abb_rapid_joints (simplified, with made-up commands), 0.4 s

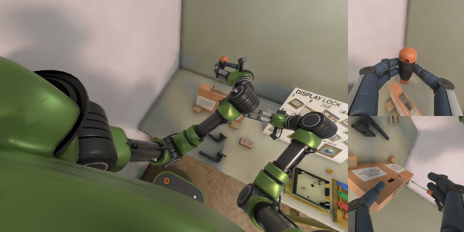R joints 12 13 111 32 -104 -104, 548 -138 232, 6 91 -41, -47 39 79, 90, tips 0 -54 145, 12 53 147, -12 53 146. L joints -37 20 112 -47 -68 135, 632 65 376, 64 72 -29, 75 -66 1, 25, tips 0 22 144, 12 -20 146, -12 -21 146. Torso joints 637. Base. Camera 92 28 825, 43 22 -88, 46 -89 0
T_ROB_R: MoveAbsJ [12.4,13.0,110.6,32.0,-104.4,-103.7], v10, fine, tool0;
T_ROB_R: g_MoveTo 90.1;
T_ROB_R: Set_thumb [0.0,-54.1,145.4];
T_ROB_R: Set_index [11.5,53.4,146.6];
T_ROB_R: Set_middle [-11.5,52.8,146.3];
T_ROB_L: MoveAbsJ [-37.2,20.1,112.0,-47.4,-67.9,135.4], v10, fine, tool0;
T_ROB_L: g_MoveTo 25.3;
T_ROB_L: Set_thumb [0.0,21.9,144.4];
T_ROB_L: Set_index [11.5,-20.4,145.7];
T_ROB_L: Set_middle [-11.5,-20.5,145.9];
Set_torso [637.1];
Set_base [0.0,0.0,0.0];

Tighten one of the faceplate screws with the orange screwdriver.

T_ROB_R: MoveAbsJ [12.4,13.1,110.6,32.0,-104.4,-103.7], v10, fine, tool0;
T_ROB_R: g_MoveTo 89.5;
T_ROB_R: Set_thumb [0.0,-54.6,145.5];
T_ROB_R: Set_index [11.5,53.0,146.6];
T_ROB_R: Set_middle [-11.5,52.4,146.3];
T_ROB_L: MoveAbsJ [-30.1,11.0,124.0,-19.0,-59.9,114.8], v300, fine, tool0;
T_ROB_L: g_MoveTo 10.6;
T_ROB_L: Set_thumb [0.0,-7.8,130.5];
T_ROB_L: Set_index [11.5,3.1,136.2];
T_ROB_L: Set_middle [-11.5,3.1,136.4];
Set_base [0.0,0.1,0.0];
